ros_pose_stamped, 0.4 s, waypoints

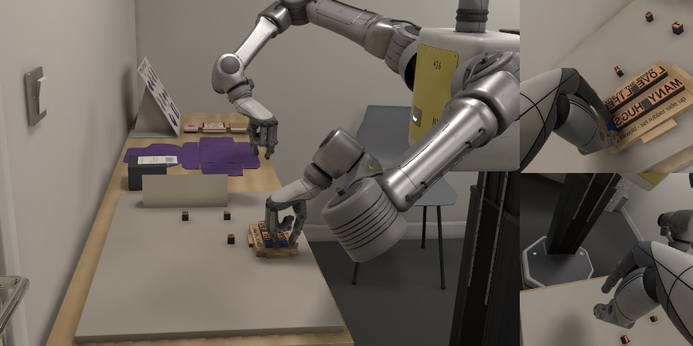R 464 -252 158, 0 0 -100, -71 71 0, 9, tips 16 33 134, 17 69 136, 7 48 80, -11 44 71. L 448 59 50, 0 0 -100, -100 0 0, 8, tips 16 -33 134, 17 -68 135, 7 -47 80, -11 -44 71. Base. Camera 646 1223 577, -11 -95 -31, -99 11 3
right_pose: {position: {x: 0.4641, y: -0.2520, z: 0.1580}, orientation: {x: -0.382, y: 0.924, z: 0.001, w: 0.001}}
right_gripper: {position: 0.0093}
right_thumb: {thumb_x: 0.0156, thumb_y: 0.0327, thumb_z: 0.1341}
right_index: {index_x: 0.0167, index_y: 0.0688, index_z: 0.1355}
right_middle: {middle_x: 0.0070, middle_y: 0.0476, middle_z: 0.0801}
right_ring: {ring_x: -0.0106, ring_y: 0.0435, ring_z: 0.0709}
left_pose: {position: {x: 0.4479, y: 0.0589, z: 0.0504}, orientation: {x: -0.708, y: 0.706, z: 0.002, w: 0.000}}
left_gripper: {position: 0.0084}
left_thumb: {thumb_x: 0.0156, thumb_y: -0.0328, thumb_z: 0.1344}
left_index: {index_x: 0.0166, index_y: -0.0678, index_z: 0.1353}
left_middle: {middle_x: 0.0069, middle_y: -0.0470, middle_z: 0.0802}
left_ring: {ring_x: -0.0111, ring_y: -0.0439, ring_z: 0.0710}
base: {forward: 0.0000, left: 0.0000, turn_left: 0.000}

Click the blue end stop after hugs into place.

right_pose: {position: {x: 0.4642, y: -0.2519, z: 0.1578}, orientation: {x: -0.382, y: 0.924, z: 0.001, w: 0.001}}
right_thumb: {thumb_x: 0.0155, thumb_y: 0.0322, thumb_z: 0.1340}
right_index: {index_x: 0.0162, index_y: 0.0679, index_z: 0.1357}
right_middle: {middle_x: 0.0069, middle_y: 0.0476, middle_z: 0.0803}
right_ring: {ring_x: -0.0106, ring_y: 0.0436, ring_z: 0.0705}
left_pose: {position: {x: 0.4476, y: 0.0592, z: 0.0478}, orientation: {x: -0.708, y: 0.706, z: 0.002, w: 0.000}}
left_gripper: {position: 0.0029}
left_thumb: {thumb_x: 0.0166, thumb_y: -0.0373, thumb_z: 0.1344}
left_index: {index_x: 0.0166, index_y: -0.0643, index_z: 0.1352}
left_middle: {middle_x: 0.0069, middle_y: -0.0470, middle_z: 0.0796}
left_ring: {ring_x: -0.0111, ring_y: -0.0439, ring_z: 0.0711}
